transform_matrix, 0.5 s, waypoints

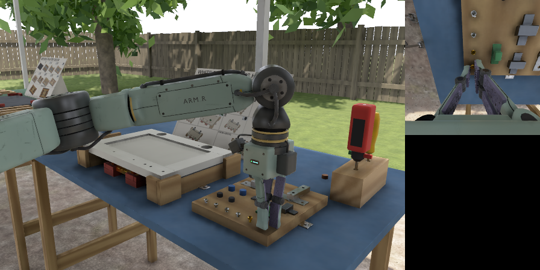R 798 -110 45, 0 0 -100, 100 0 0, 8. Base. Camera 299 -438 360, 69 68 -26, 70 -71 0
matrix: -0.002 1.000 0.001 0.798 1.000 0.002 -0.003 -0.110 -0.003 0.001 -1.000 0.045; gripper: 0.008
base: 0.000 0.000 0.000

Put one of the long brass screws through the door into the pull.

matrix: -0.002 1.000 0.001 0.797 1.000 0.002 -0.003 -0.109 -0.003 0.001 -1.000 0.067; gripper: 0.000
